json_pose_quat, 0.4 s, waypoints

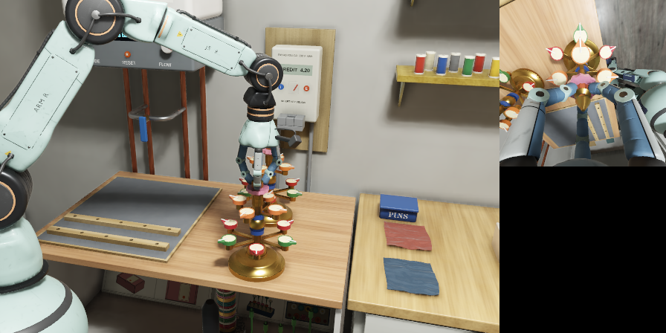R 287 -430 232, -1 3 -100, -66 75 3, 20, tips 0 -18 146, 16 9 146, -16 8 146. Base. Camera -695 -660 676, 90 23 -38, 25 -97 0
{"arm": {"position": [0.287, -0.430, 0.232], "rotation": [0.001, -0.353, 0.936, 0.016], "gripper": 0.020, "thumb": [0.000, -0.018, 0.146], "index": [0.016, 0.009, 0.146], "middle": [-0.016, 0.008, 0.146]}, "base": [0.000, 0.000, 0.000]}

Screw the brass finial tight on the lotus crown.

{"arm": {"position": [0.287, -0.430, 0.233], "rotation": [0.000, -0.433, 0.901, 0.015], "gripper": 0.029, "thumb": [0.000, -0.024, 0.146], "index": [0.020, 0.012, 0.147], "middle": [-0.020, 0.011, 0.146]}, "base": [-0.001, 0.000, 0.000]}
